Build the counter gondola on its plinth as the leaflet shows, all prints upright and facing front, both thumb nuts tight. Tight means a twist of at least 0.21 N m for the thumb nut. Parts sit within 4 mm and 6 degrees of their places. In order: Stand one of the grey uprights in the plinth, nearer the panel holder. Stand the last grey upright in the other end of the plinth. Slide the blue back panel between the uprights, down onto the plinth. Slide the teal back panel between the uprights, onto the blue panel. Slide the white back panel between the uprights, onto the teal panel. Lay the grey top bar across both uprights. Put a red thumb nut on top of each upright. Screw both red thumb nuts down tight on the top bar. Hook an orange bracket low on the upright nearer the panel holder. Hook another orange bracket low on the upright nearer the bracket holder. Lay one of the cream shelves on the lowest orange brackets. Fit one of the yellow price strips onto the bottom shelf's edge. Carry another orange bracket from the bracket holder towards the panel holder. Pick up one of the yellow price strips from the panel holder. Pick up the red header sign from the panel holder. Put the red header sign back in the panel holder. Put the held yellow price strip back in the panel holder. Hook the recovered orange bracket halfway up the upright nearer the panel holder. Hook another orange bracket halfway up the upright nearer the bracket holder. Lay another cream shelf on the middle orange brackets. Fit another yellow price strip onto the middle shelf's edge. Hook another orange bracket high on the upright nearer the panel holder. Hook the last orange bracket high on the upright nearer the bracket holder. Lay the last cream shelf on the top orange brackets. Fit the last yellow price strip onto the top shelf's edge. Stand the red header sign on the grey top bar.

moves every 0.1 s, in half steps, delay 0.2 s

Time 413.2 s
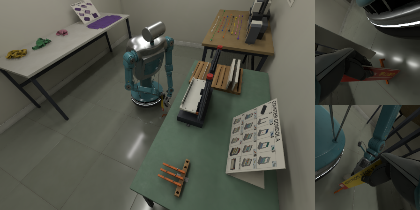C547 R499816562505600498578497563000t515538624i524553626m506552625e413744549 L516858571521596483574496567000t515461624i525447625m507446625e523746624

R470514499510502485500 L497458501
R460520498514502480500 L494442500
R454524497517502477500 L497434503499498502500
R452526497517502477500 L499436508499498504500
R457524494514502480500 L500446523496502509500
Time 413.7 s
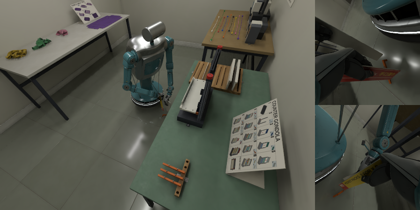C547 R492819562517598507577483561000t515538624i523553626m506552625e404742545 L516847571521596483574496567000t515461624i525447625m507446625e526745641

R464520495512502481500 L498456538494504515500
R475512497508502486500 L497466546492504516500
R487506499505500491500 L498476544492504516500
R496502499 L498486533493502512500
R497500501501500498500 L499492519497500507500
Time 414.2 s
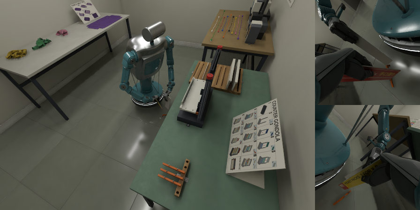C547 R483824561533593518574463557000t515538624i523553626m506552625e401740546 L514835580509597477576508565000t515461624i525447625m507446625e532740656

L501496509499500504500
R500500500
hold
hold
Rt500517493 B500499501
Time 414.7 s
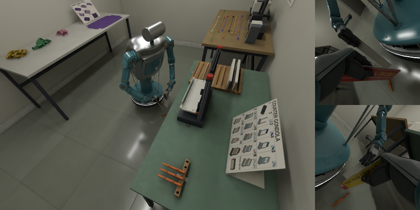C547 R483824561533592518574462556000t515538624i523553626m506552625e401740547 L514834583505597475575512565000t515461624i525447625m507446625e533739659

B501496505
B502492512
B503486521
B505480530
B507475539
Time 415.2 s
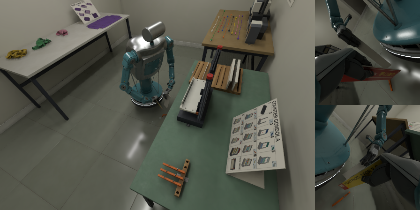C547 R483824560532593520571463560000t515538624i523553625m506552625e401741542 L513834582506597476572512568000t515461624i525447625m507446625e530739659

B508471546
B510466553
B511462559
B512458565
B513455570
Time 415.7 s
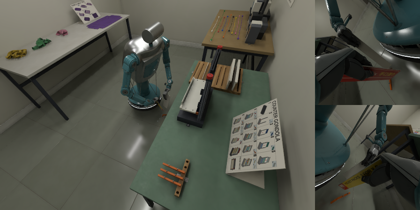C547 R486824553528593525559462571000t515538624i523553625m506552625e408740520 L511834581511597477559512580000t515461624i525447625m507446625e513739659

B514453574
B515452576
B516451578
B516450579
B515450579
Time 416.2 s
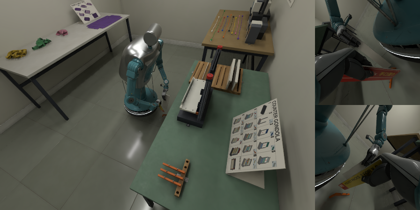C547 R491824543520593532536463585000t515538624i523553625m506552625e427740490 L508834577517597481534512593000t515461624i525447625m507446625e487739653

B515450578
B515452575
B514454572
B513456568
B512459564
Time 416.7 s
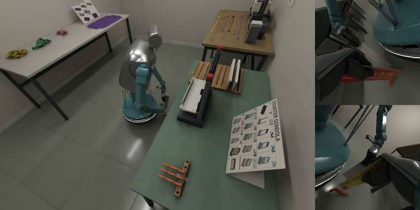C547 R500824536510593537509463592000t515538624i523553625m506552625e454740465 L506834573521597487505512599000t515461624i525447625m507446625e464739639

B511463558
B509468551
B507473544
B506477536
B505482528
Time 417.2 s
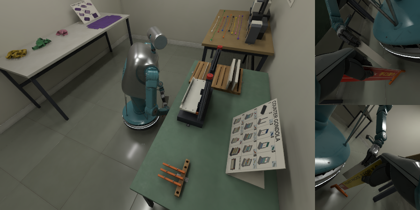C547 R508824532501593538488462592000t515538624i523553625m506552625e478740454 L505834569524597492482512598000t515461624i525447625m507446625e450739625

B503487519
Lt502480492i497510496 B501493510
hold
hold
R498516506t502517494m500492496 L502516501
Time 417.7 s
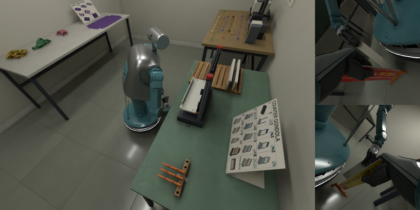C547 R510824531499593538483462591000t515538624i523553625m506552625e485740451 L505834568524597494477512597000t515461624i525447626m507446625e446739620

R496530511499502497500 L502532501
R496536516 L504538500
R494536515499502497500 L504538501
R496538516 L502540501498498499500
R497536514499502497500 L503538499
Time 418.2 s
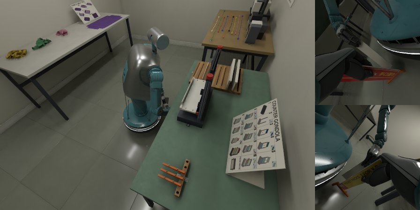C547 R509831534501593538484463592000t515538624i523553625m507552625e485743458 L506841569524597493477512597000t515461624i525447626m507446625e451742615

R496530509 L503532499
R498524506 L503524499
R501522503 L499522497
R499522502 L501522498
R499522502 L501522498
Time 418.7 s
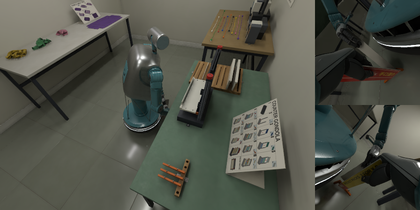C547 R508839536502593537484463592000t515538624i523553625m507552625e487745467 L506849568525597493476513596000t515461624i525447626m507446625e457745607

R499522504 L501522498
R499522502 L501522498
R499518502 L499518497
R499510502 L499510497
R499504502
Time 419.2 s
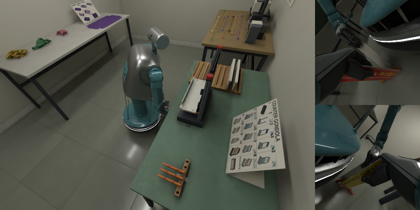C547 R508845537502593537485463592000t515538624i523553625m507552625e492746476 L506855568525597493476513596000t515461624i525447626m507446625e465746601

hold
hold
hold
R499502502 L501504498
R499504504 L501506498502502501500
R500506506 L503504497
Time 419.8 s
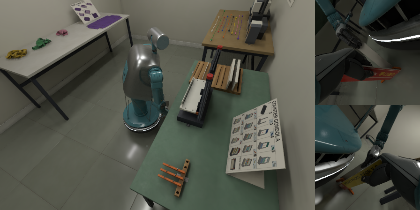C547 R508845537502593537484464592000t515538624i523553625m507552625e492746477 L506855567525597493476513596000t515461624i525447626m507446625e467746601

R500506504 L501504498500502500500
R500502504 L501502496
R500500504 L501502496
R499500504 L501500496
R499500504 L501500496
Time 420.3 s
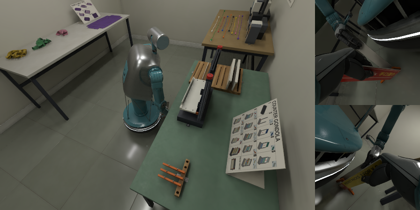C547 R508847538502593537484464592000t515538624i523553625m507552625e494746480 L506856567524597493477513597000t515461624i525447626m507446625e470746599

R499500504
R500500504 L501500496
hold
R501500503
hold
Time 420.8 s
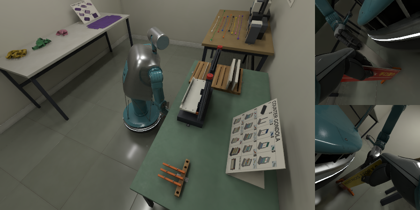C547 R508847539502593537484464592000t515538624i523553625m507552625e494746481 L507857566524597493477513597000t515461624i525447626m507446625e470746599

hold
R500500500
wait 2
L498500499
hold
R499498502
L501500498500498500500
hold
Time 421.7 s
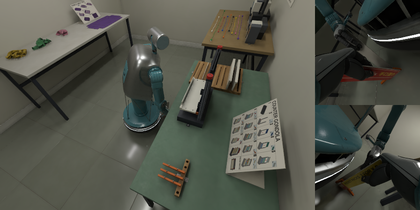C547 R508846540502593537484464592000t515538624i523553625m507552625e494746481 L507857566524597493477513597000t515461624i525447626m507446625e470746599

R500500500 L500500496498498499500
R499500502503500499500
R499498504
R500498506 L500498500498500499500
R498498506502500501500 L501498498
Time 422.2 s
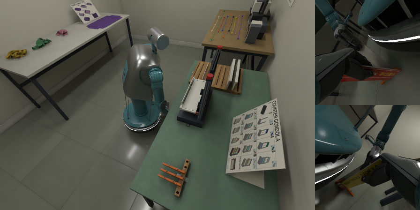C547 R507846540503592538484463592000t515537624i523552625m507552625e494746481 L507857565525597493476514596000t515461624i524447626m507446625e470746598

R500498506 L501500498498500499500
R500498504
R501498503502500501500 L501498498498500499500
R499498502
Lt503479492
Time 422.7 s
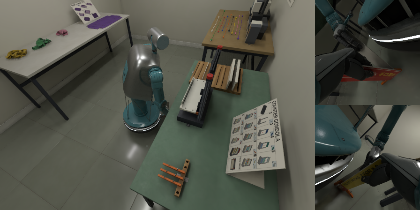C547 R507846541503592538485463591000t515537624i523552625m507552625e495746482 L507857565525596492476514596000t515461624i524448625m507446625e471746598

hold
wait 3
L499498497
hold
hold
Rt502518493i499494497
